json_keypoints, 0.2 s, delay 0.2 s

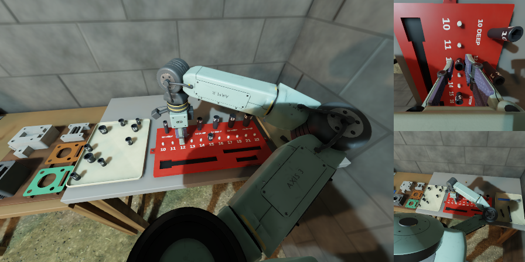R 595 -10 47, 0 0 -100, 100 -2 0, 24. Base. Camera 235 -13 459, 68 -11 -73, -16 -99 0
{"arm": {"points": [594.8, -10.6, 167.1, 573.0, -9.9, 47.0, 617.2, -11.0, 47.1]}, "base": [0.0, 0.0, 0.000]}

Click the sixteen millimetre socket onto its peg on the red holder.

{"arm": {"points": [595.1, -9.6, 169.1, 566.7, -8.8, 49.1, 623.7, -10.1, 49.1]}, "base": [-0.2, 0.2, 0.000]}
